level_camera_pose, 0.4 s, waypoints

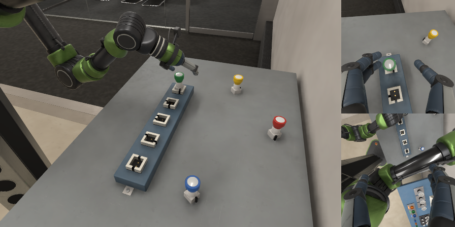R -225 -50 391, 10 99 3, 85 -7 -52, 126, tips 0 -75 146, 12 74 147, -12 74 147. L 33 380 657, 40 73 56, 82 -1 -58, 71, tips 0 44 146, 12 -43 147, -12 -44 147. Base. Camera 1376, -2 66 75, 100 3 0
R444488348510599503585493448126t500500500i500500500m500500500 L508595414540573556582499442071t500500500i500500500m500500500 B500500500

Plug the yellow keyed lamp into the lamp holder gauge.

R444488348510599503585492448126 L528592421564572526538500408072t500501500
